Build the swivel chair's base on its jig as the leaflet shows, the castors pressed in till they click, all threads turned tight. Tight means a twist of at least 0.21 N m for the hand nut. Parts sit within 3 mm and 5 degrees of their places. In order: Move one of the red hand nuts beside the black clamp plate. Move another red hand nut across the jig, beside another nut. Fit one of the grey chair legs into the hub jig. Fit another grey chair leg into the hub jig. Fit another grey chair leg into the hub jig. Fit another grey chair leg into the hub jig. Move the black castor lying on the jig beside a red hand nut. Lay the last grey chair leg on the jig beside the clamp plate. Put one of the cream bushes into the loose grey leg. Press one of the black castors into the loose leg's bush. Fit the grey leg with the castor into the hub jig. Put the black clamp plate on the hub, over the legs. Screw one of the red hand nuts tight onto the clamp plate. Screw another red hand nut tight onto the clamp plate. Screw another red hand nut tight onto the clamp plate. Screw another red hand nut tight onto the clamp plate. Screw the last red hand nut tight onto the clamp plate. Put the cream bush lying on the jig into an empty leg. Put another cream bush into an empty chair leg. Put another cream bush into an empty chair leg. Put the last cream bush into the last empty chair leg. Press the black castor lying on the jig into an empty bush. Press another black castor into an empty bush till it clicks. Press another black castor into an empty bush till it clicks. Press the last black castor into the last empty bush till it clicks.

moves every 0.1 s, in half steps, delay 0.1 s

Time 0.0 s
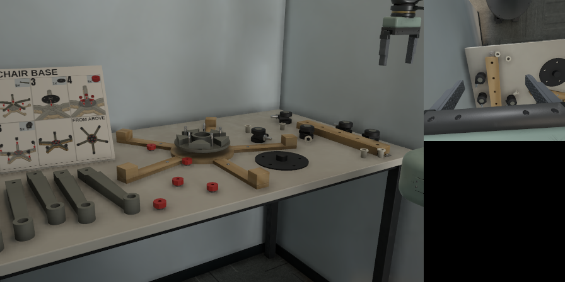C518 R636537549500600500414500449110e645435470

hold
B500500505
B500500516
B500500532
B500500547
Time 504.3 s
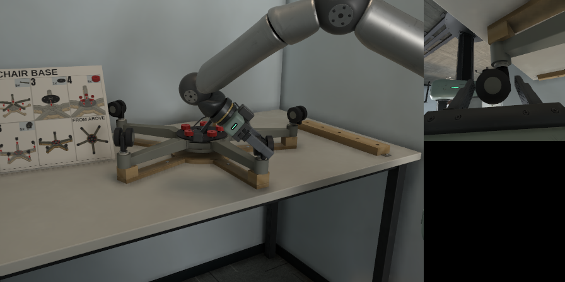C518 R537583487577564501499500600071e562499451

R500480500
R500466500
R504454498500500500539
R517442493
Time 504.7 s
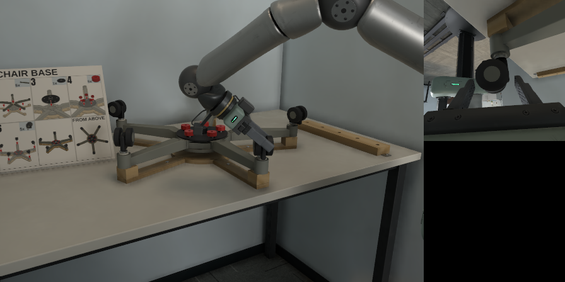C518 R537576487576564501499500600073e564495450

R533436487e536442492
R553434480
R568434474
R572436473
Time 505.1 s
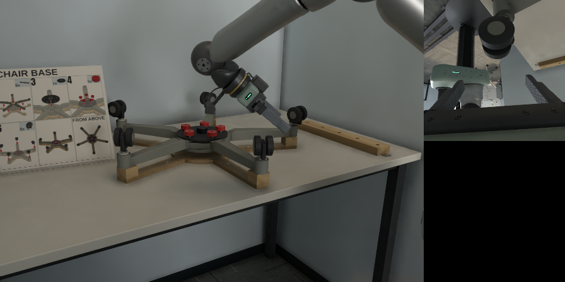C518 R548561482576565501499500600110e575480447

R568444474
R551458481
R532474488
R515488495
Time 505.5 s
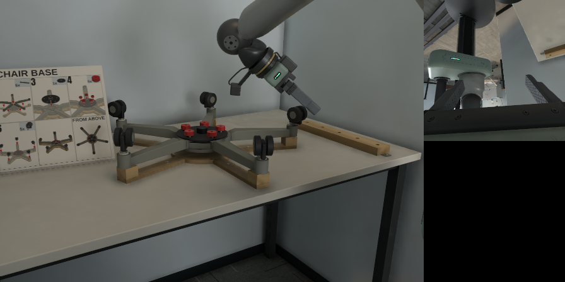C518 R560552478576565501499500600110e586469444

hold
hold
hold
hold
R488500514496498510500
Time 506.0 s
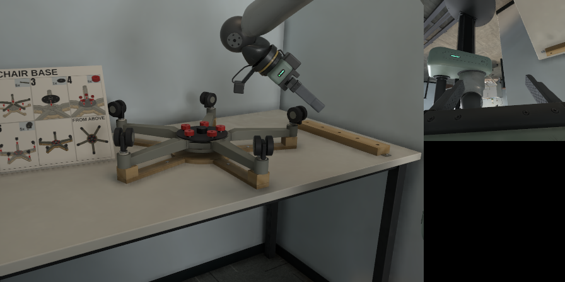C518 R560551478576564501499500600110e587469444

R472500532491496522500
R453500557485492538500
R434500575482490551500
R423498587481488561500
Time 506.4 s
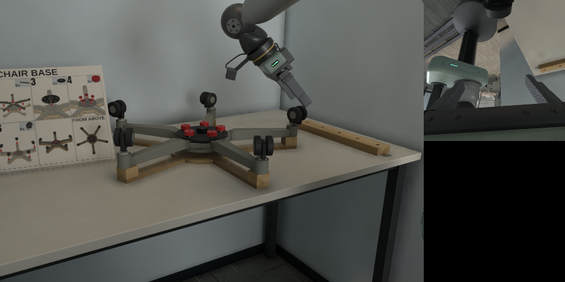C518 R550551489557582497493509599110e589467450

R418498593482484566500
R415494596482482569500
R413492596483482570500
R413490596488482572500
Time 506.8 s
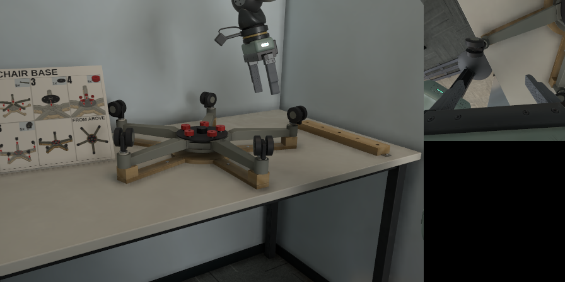C518 R532550510511599488474515595110e594467463

R414488598493482571500
R414484598493484571500
R414484595496484571500
R418484593499484568500
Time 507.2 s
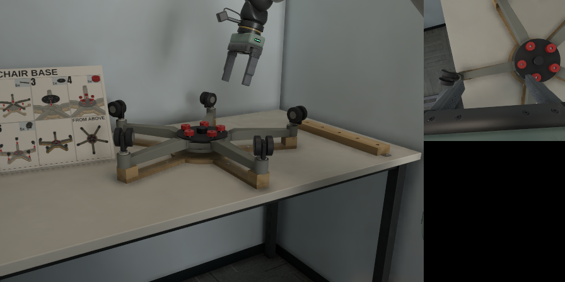C518 R515547528468593482458503591110e596469475

R426482584500488564500
R446486564500492551500
R467488540501496533500
R481492518501498517500
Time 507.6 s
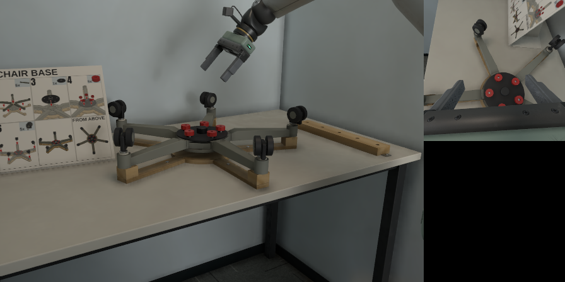C518 R501544545434571478453484587110e598478494

hold
R499500502
hold
hold
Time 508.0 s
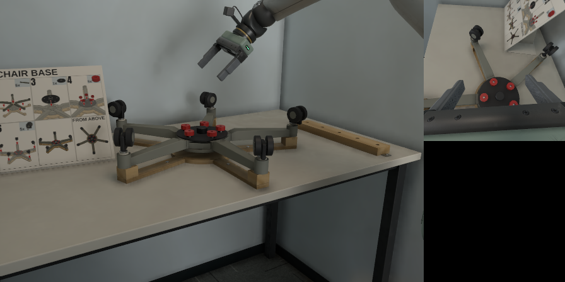C518 R500544546432570477453482587110e599479495

hold
hold
hold
hold
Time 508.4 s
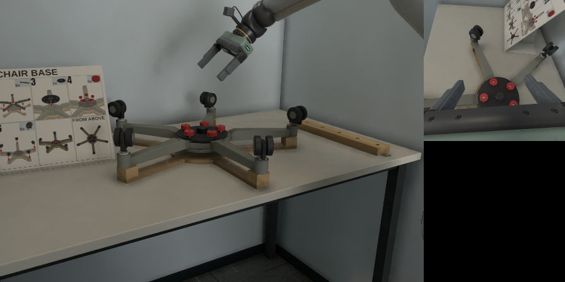C518 R500544546432570478453482587110e599479495

hold
hold
hold
hold
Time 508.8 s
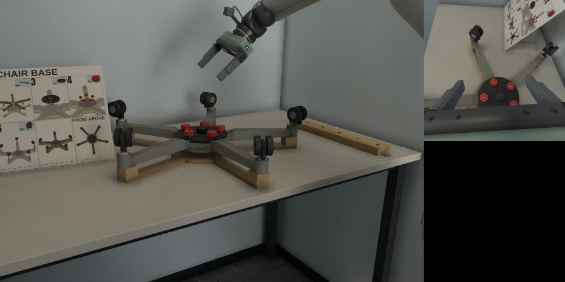C518 R500544546432570478453482587110e599479495

done
